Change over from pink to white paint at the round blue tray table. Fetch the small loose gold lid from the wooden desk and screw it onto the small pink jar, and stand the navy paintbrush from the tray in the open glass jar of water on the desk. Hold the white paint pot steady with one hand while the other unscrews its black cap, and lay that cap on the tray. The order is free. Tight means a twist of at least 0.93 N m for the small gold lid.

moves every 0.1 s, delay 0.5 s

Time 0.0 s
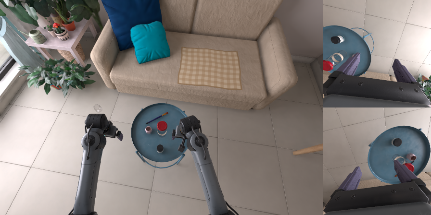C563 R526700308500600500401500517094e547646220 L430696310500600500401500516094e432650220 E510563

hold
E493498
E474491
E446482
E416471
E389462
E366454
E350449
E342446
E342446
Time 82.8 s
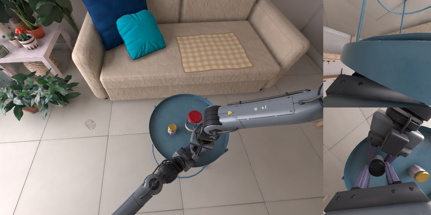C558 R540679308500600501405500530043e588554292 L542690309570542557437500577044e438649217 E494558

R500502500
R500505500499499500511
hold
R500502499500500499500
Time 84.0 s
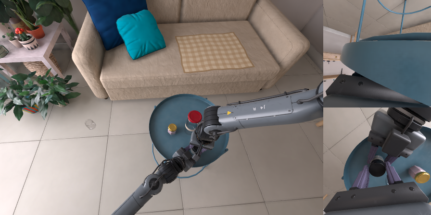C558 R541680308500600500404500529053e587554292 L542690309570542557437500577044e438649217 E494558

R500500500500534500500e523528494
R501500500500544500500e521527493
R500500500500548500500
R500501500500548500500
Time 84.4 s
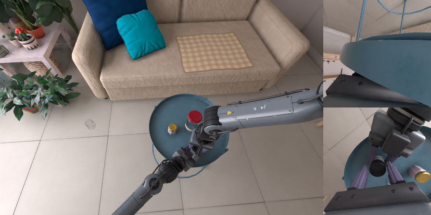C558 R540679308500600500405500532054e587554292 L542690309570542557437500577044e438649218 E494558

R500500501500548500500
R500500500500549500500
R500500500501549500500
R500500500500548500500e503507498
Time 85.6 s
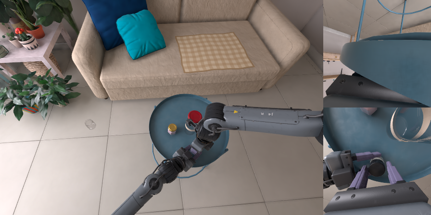C558 R540679308500600500567500574054e601573287 L542690309570542557437500577044e438649217 E494558

R501500500500527500500
R500500501500509500500
R500500500
R500500500500500500460
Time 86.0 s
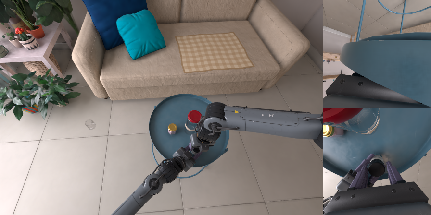C558 R540679308500600500600500499054e602576286 L542690309570542557437500577044e438649218 E494558

R500500500500500500460
R500500500500500500460
hold
hold
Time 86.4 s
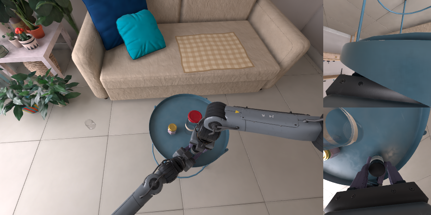C558 R540679308500600500594500465054e603578285 L542690309570542557437500577044e438649218 E494558

R500500500500500500460
R500500500500500500490
R500500500500500500490
R500500500500500500490
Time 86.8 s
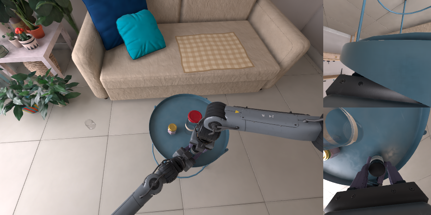C558 R540679308500600500594500465054e603578285 L542690309570542557437500577044e438649218 E494558

hold
hold
hold
hold
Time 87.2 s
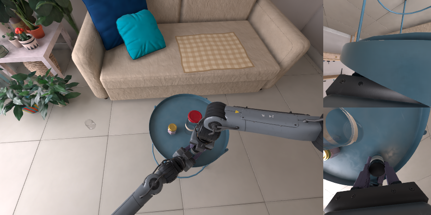C558 R540679308500600500594500465042e603578285 L542690309570542557437500577044e438649218 E494558

hold
R500500500500489500500e498495502
R500500500500477500500
R501500499500464499500
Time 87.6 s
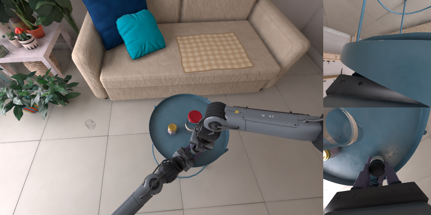C558 R540679308500600500594500465042e603578285 L542690309570542557437500577044e438649218 E494558

R502500498500451499500
R502500498500445499500 L501500498500506500490
R501499498500443499500e493487505 L501500499500507499490
R500499499500444499500 L500500499500507499490
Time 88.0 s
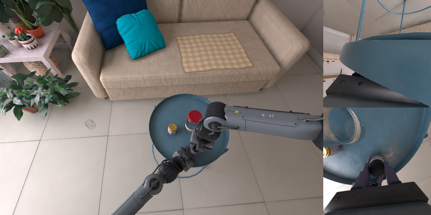C558 R540679308499600500596501473042e602577286 L542689310568542559435499576044e438649217 E494558

R501499498499443499500 L501500499
R501500497499443500500
R502499498499444499500
R502499499499443499500e493487504
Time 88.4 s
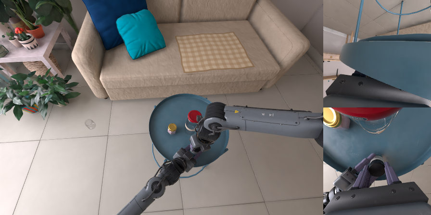C558 R540679308499600501596500527043e602575287 L542689310566543561432499574045e440649216 E494558

R500500499499445499500
R501499498499444499500 L501500499500505500490
R501499498499445499500e497497502 L501500499500505500460
R501499498499445499500 L501500499500505499490
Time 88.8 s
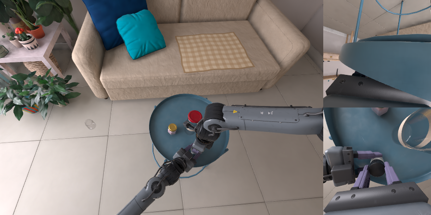C558 R540679308500600501552499585043e600571288 L542690310566543562432500574044e440649215 E494558

R501499498499447499500 L500500499500505499490
R501499499499458499500 L500500499500505500490
R501500499499467500500 L501500498500507499490
R501500498500472500490 L501500499500507499490
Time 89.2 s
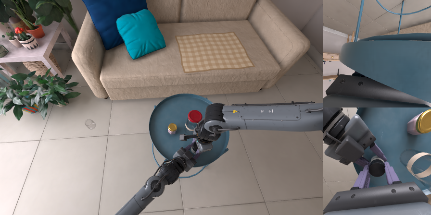C558 R540678308499600501478499598043e598566289 L542689310567543560433500575044e439649216 E494558

R500499499500474500490e489484504 L501500500500506500490
R499500498500475500490e473466508
R500498500500482500500e471465507
R502495499500490499500 L501499499499505499500
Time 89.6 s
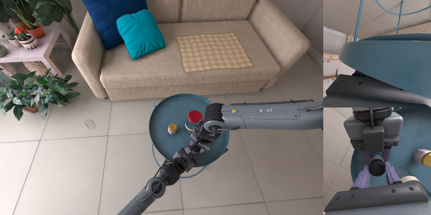C558 R540678308500600500421500561044e596564290 L542689310566543562432499573044e440649215 E494558

R502495498
hold
hold
hold
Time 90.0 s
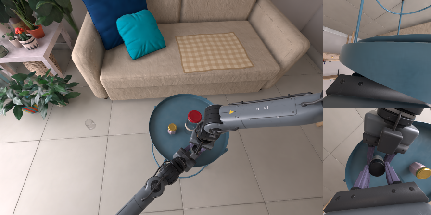C558 R540679308499600500407499536043e591557291 L542690310567542561433499574044e439649216 E494558

hold
hold
hold
hold
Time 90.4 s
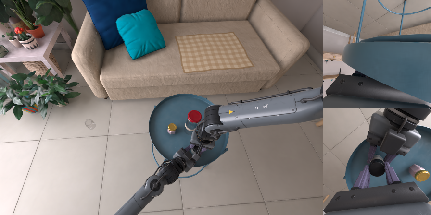C558 R541678308500600500404500530042e587552292 L543690309570542558436500577044e439649217 E494558

hold
R500503500
R501505500500500500512
R501504499
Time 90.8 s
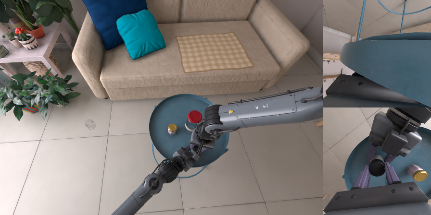C558 R540678308500600500404500529042e587552292 L542690309570542557437500578044e438649218 E494558

hold
hold
hold
R499500501500500500500
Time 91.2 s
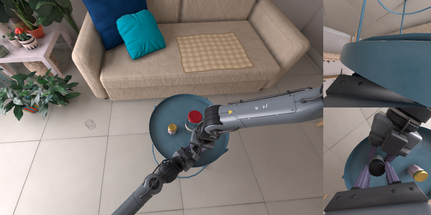C558 R540678308500600501404500529042e587552292 L542690309570543557437500578044e438649217 E494558

R500500501500502500500
R500500501500510500500e510509498
R500500500500521500500e518521496
R500500500500534500500e519526495
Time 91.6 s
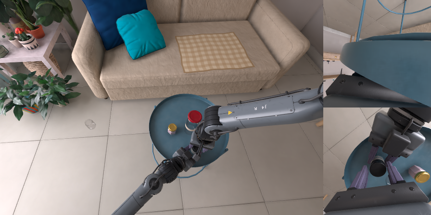C558 R541679307500600500404500529054e587553292 L542690309570542557437500577044e438649218 E494558

R500500500500544500500e518527494
R501500500500548500500
R500500500500549500500
R500500501500549500500
